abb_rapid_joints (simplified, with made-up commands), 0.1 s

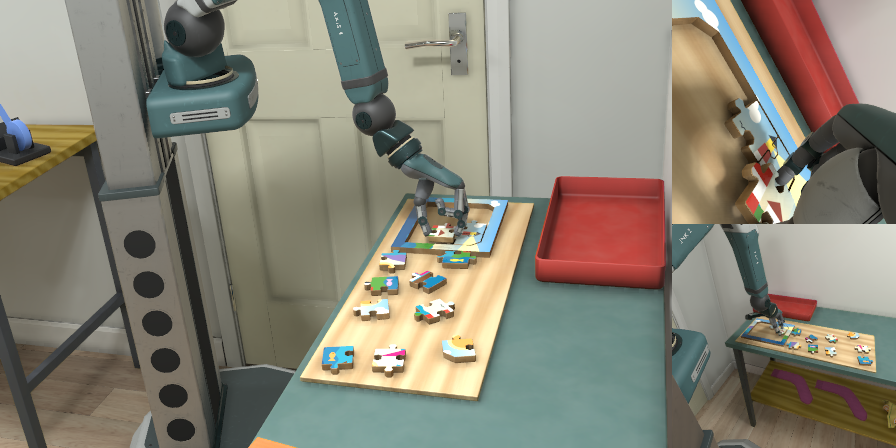R joints 35 49 120 -29 -26, 479 -294 39, -6 -28 -96, 97 -25 1, 24, tips 15 19 124, 15 72 126, 7 43 70. Torso joints 701. Camera 304 -1659 699, -1 91 -42, 99 -4 -10
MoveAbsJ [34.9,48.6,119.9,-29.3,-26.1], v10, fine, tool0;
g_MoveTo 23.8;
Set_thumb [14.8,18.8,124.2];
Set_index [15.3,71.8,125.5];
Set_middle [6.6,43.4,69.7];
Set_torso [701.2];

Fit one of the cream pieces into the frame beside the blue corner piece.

MoveAbsJ [34.8,48.9,119.7,-29.6,-26.8], v20, fine, tool0;
g_MoveTo 9.0;
Set_thumb [14.9,22.2,124.6];
Set_index [15.7,68.7,124.9];
Set_middle [6.6,43.4,69.6];
